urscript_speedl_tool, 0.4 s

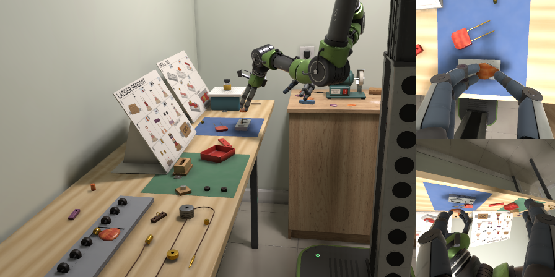R 326 397 1716, -66 71 -26, 31 -6 -95, 126, tips 0 -75 146, 12 74 147, -12 74 147. L 134 456 1783, -40 92 0, 28 12 95, 25, tips 0 24 145, 12 -18 145, -12 -19 147. Base. Camera 542, -2 32 95, 100 5 0

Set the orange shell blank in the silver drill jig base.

speedl(in_tool([0.000, 0.000, 0.000, 0.00, 0.00, 0.00]), a=5) # right
rq_move(0) # right
set_thumb([0.000, 0.000, 0.000]) # right
set_index([0.000, 0.000, 0.000]) # right
set_middle([0.000, 0.000, 0.000]) # right
speedl(in_tool([-0.022, 0.005, 0.056, 0.01, 0.02, 0.05]), a=5) # left
rq_move(234) # left
set_thumb([0.000, 0.000, 0.000]) # left
set_index([0.000, 0.000, 0.000]) # left
set_middle([0.000, 0.000, 0.000]) # left
set_base([0.000, 0.000, 0.000])
